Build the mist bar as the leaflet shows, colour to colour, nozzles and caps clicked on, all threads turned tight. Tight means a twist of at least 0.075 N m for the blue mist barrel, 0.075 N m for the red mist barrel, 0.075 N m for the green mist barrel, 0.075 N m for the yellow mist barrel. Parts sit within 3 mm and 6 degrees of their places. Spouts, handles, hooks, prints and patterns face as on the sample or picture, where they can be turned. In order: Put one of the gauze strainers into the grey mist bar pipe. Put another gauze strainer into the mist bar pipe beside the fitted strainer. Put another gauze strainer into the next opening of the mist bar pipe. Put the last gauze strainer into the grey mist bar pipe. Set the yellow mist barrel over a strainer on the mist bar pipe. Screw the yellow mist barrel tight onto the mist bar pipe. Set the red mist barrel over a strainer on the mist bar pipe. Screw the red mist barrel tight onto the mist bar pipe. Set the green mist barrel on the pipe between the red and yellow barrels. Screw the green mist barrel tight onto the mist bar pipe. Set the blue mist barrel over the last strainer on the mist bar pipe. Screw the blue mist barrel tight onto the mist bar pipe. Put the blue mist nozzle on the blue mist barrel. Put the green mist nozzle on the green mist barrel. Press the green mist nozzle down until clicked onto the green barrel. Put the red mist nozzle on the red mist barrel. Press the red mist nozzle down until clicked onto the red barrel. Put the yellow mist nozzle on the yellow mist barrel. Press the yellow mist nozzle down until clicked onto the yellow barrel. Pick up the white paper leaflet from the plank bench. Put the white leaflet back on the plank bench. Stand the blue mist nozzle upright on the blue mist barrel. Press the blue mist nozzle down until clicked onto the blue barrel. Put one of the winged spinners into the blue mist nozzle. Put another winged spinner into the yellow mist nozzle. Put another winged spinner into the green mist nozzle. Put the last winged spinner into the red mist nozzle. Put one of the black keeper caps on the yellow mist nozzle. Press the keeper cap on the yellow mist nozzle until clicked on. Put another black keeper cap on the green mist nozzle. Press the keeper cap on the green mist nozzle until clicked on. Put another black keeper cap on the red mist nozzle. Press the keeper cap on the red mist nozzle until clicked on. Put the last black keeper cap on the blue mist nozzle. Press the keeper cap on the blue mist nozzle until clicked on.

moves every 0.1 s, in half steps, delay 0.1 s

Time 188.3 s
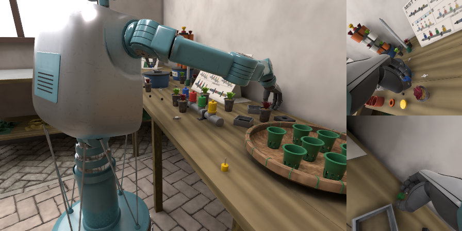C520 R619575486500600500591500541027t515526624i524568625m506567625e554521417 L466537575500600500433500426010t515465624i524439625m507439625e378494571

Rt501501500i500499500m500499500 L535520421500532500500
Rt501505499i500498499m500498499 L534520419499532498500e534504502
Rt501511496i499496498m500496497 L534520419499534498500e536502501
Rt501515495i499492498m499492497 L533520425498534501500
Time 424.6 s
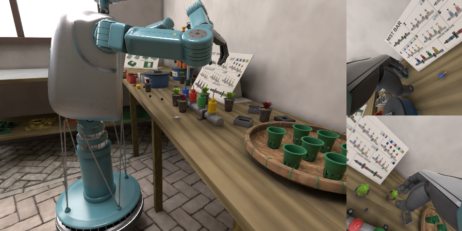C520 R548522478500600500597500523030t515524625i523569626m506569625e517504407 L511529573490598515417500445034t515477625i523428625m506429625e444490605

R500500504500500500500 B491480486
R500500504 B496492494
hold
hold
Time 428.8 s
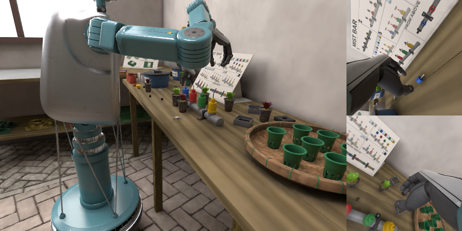C520 R547521469500600500598500521030t515524625i523569626m506569625e515504398 L521564570478591534415500447020t515477624i515428625m506457574e456506589

L500502500
hold
hold
L500508500t500497500i500501500
L502518499500502500500t500496500i500502500
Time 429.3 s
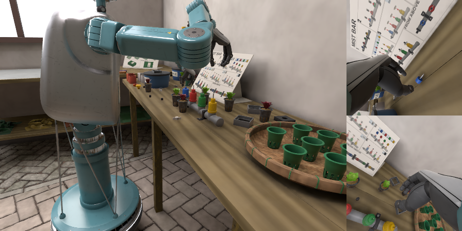C520 R547521469500600500598500521030t515524625i523569626m506569625e515504398 L521565570478592534415500447019t515477624i515429625m506457574e456506589

L502530499t501489498i501509499m500500498
L501536497500504500500t500499500i500501500m500499500e502512496
L501536497500504500500t500494499i500506499m500500499
L502530499t499505501i499498501m500500501
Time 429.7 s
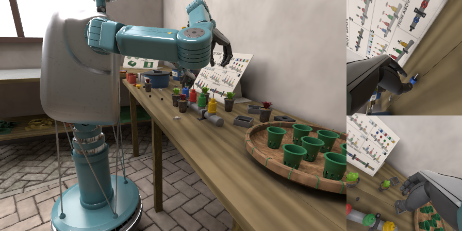C520 R547522469500600500598500521030t515524625i523569626m506569625e515504398 L521571570479592534414500448011t515471624i516433625m506456573e457508588

L500522500500502500500
L500516500
L500510500t500502500
L500506500
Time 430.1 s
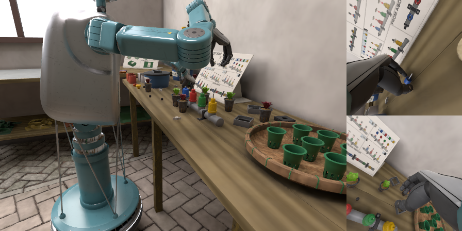C520 R547521469500600500598500521030t515524625i523569626m506569625e515505398 L522576570479591535414500449015t515475625i515432626m506457574e457511587

hold
hold
Lt500494500i500507500
Lt500489500
Lt501495500i501508499
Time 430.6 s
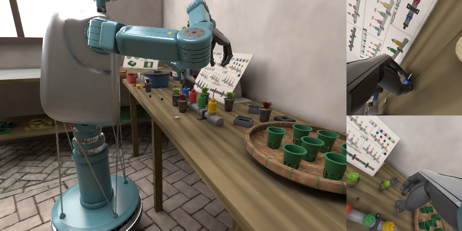C520 R547521469500600500598500521030t515524625i523569626m506569625e515505398 L522576570480591535414500449009t515470625i515435626m506456574e457511587

Lt500495500i501507499
Lt501498499
L500500500t501493498i501508498m500500498
Lt501492497i502509497m500500497
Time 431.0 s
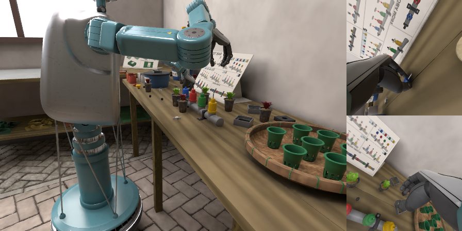C520 R547521469500600500598500521030t515524625i523569626m506569625e515505398 L522576570480591535414500449005t515468625i515438626m506456574e457511587

Lt500491497i501510497m500500497
Lt500494498i501506498m500500497
Lt500496499i500504499m500500497
Lt501495499m500500497
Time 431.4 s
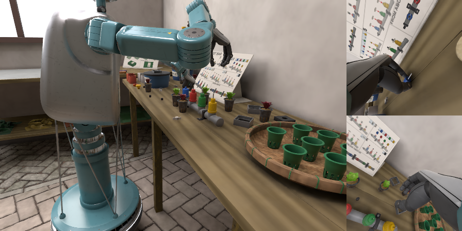C520 R547521469500600500598500521030t515524625i523569626m506569625e515505398 L522576570479591535414500449005t515468624i515439626m506456570e457511587

hold
hold
L500490500496500498500
L500480500491500494500
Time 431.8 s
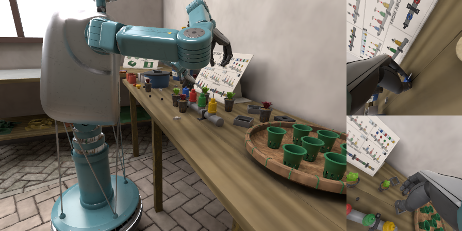C520 R547521469500600500598500521030t515524625i523569626m506569625e515505398 L522575570480592534414500449005t515468624i515439626m506456568e456511588

L500474500485502491500
L499474498481504488500
L500476496477504486500
L500482496474504486500
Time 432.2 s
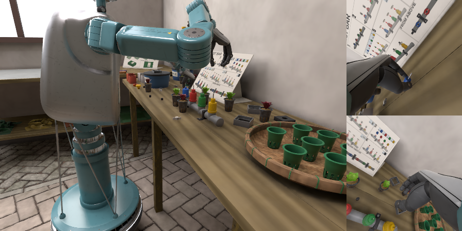C520 R547521469500600500598500521030t515524625i523569626m506569625e515505398 L522570569489597521413501451005t515468624i515439626m506456568e451509594

L500486496470504486500e461496532
L500488493469506484500e458498531
L500490493473504487500
L501494494478504488500
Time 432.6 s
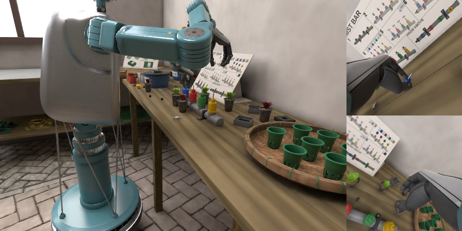C520 R547521469500600500598500521030t515524625i523569626m506569625e515504398 L522567567500600500411500454005t515468624i515439626m506456568e443509600

L501496494481504488500
L500496496482504490500
L500498496481502493500
L500500496481502493500
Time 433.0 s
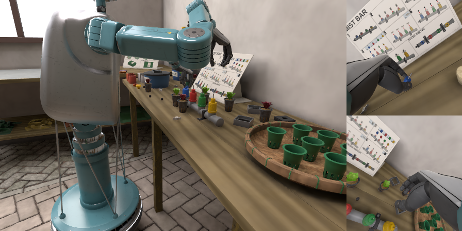C520 R547521469500600500598500521030t515524625i523569626m506569625e515504398 L523566565507599486410500456005t515468624i515439626m506456568e437511603

L501500494483504492500
L500500496482504490500
L500502496482504490500
L501504497483504492500
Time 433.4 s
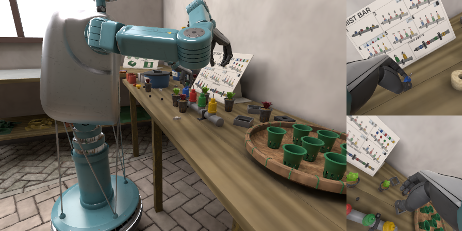C520 R547521469500600500598500521030t515524625i523569626m506569625e515504398 L523566564512595473409500459005t515468624i515439626m506456568e432513605

L502504496481504493500
L501504497481504493500
L500508496481504493500
L500508496483504492500
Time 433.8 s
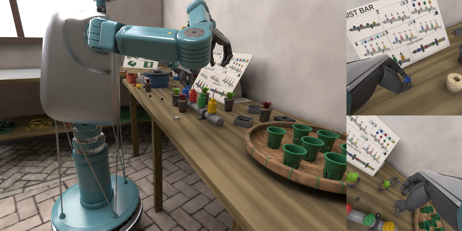C520 R547521469500600500598500521030t515524625i523569626m506569625e515504398 L523567562516591461408500462005t515468624i515439626m506456568e429515606

L501510497483504492500e486504504
L501510497480504491500t499495499i501505499
L500514496477506491500
L500516496476506492500
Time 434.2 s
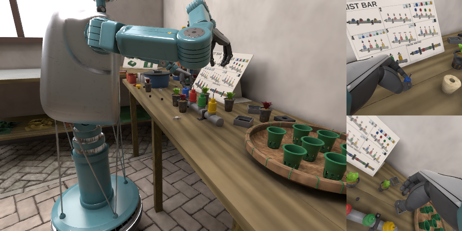C520 R547521469500600500598500521030t515524625i523569626m506569625e515504398 L524569561520583448406500465005t515468624i515439626m506456568e426516607

L502516496477504493500
L502516499481504493500
L500514500487502494500
L500510500491500496500
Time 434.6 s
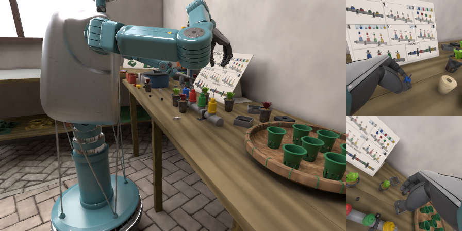C520 R547521469500600500598500521030t515524625i523569626m506569625e515504398 L524572560522573435405500468005t514468624i516439626m506456568e424519607

L500506500494500499500
hold
hold
Lt502495499
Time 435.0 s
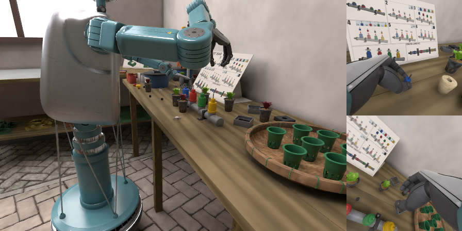C520 R547521469500600500598500521030t515524625i523569626m506569625e515504398 L524573560523571433405500468005t514468624i516439626m506456568e424519607

hold
L500504500
L500508500
L500512500497500499500
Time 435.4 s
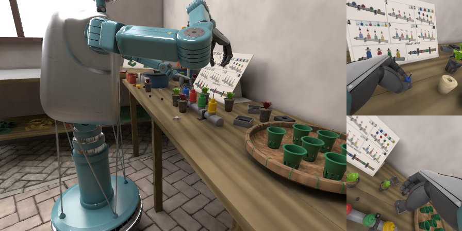C520 R547521469500600500598500521030t515524625i523569626m506569625e515504398 L524573560523571433405500468005t515468624i516439626m506456568e424519607

L500514500
L498512501
L499506503
L499504506
